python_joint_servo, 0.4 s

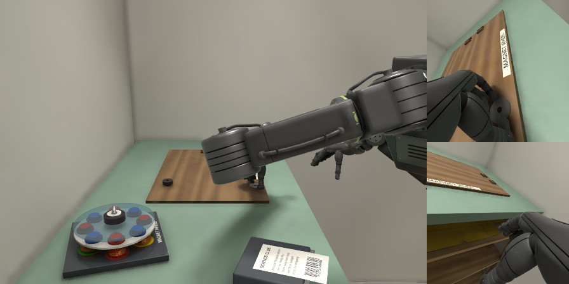R joints -10 12 -7 135 12 -71 23, 430 -147 13, 20 29 -93, 98 -5 20, 81, tips 13 -10 103, 18 89 104, 3 90 105, -11 90 102, -24 88 86. L joints 63 49 -85 117 35 -62 60, 492 124 8, 0 0 -100, -95 31 0, 17, tips 14 -18 91, 14 -59 92, 6 -36 55, -8 -34 49, -18 -34 44. Torso joints 715. Base. Camera -196 848 430, 74 -61 -27, -64 -77 -1
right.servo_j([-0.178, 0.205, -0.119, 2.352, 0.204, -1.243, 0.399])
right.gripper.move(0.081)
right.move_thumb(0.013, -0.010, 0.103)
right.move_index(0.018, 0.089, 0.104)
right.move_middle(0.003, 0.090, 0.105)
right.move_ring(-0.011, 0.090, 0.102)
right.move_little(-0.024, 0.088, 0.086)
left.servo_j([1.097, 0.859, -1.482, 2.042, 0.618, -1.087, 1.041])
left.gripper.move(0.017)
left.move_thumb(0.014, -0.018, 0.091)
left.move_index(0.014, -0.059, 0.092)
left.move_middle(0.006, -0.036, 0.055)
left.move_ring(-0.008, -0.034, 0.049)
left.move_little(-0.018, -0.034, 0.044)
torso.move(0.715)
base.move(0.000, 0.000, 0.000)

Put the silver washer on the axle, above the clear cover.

right.servo_j([-0.179, 0.205, -0.119, 2.353, 0.203, -1.243, 0.399])
left.servo_j([1.143, 0.880, -1.452, 2.084, 0.686, -1.131, 1.020])
left.gripper.move(0.003)
left.move_thumb(0.015, -0.026, 0.088)
left.move_index(0.015, -0.049, 0.089)
left.move_middle(0.006, -0.037, 0.054)
left.move_ring(-0.008, -0.035, 0.047)
left.move_little(-0.018, -0.034, 0.043)
